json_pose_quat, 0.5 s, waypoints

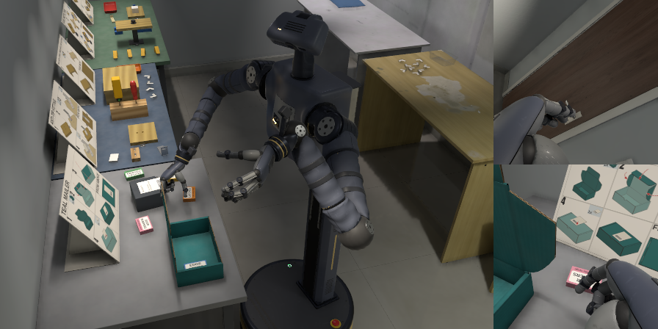R 462 -216 111, 6 48 -87, 99 -12 1, 45, tips 15 6 124, 15 88 125, 6 44 74, -10 40 66, -22 39 60. L 501 347 616, 93 -35 -9, -32 -92 22, 96, tips 15 12 123, 21 -106 124, 4 -106 125, -13 -107 122, -28 -104 102. Base. Camera 889 1215 1327, -37 -72 -59, -89 47 -1
{"right": {"position": [0.462, -0.216, 0.111], "rotation": [0.165, -0.723, -0.644, -0.190], "gripper": 0.045, "thumb": [0.015, 0.006, 0.124], "index": [0.015, 0.088, 0.125], "middle": [0.006, 0.044, 0.074], "ring": [-0.010, 0.040, 0.066], "little": [-0.022, 0.039, 0.060]}, "left": {"position": [0.501, 0.347, 0.616], "rotation": [0.192, 0.735, -0.051, 0.648], "gripper": 0.096, "thumb": [0.015, 0.012, 0.123], "index": [0.021, -0.106, 0.124], "middle": [0.004, -0.106, 0.125], "ring": [-0.013, -0.107, 0.122], "little": [-0.028, -0.104, 0.102]}, "base": [0.000, 0.000, 0.000]}

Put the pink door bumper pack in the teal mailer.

{"right": {"position": [0.593, -0.257, 0.078], "rotation": [0.149, -0.714, -0.664, -0.164], "index": [0.015, 0.087, 0.125], "ring": [-0.010, 0.041, 0.065], "little": [-0.021, 0.039, 0.059]}, "left": {"position": [0.502, 0.347, 0.616]}}
